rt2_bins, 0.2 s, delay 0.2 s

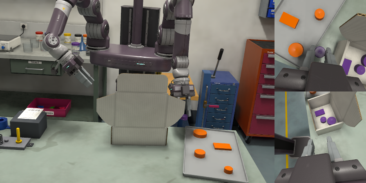R 471 -91 221, -10 69 -71, 99 13 -1, 36. L 437 318 117, 42 20 -88, 41 -91 -1, 29. Base. Camera 1712 343 657, -93 -17 -34, -20 98 5

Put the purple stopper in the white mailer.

0 128 128 128 128 128 128 157 142 95 130 127 128 118 189 128 128 128
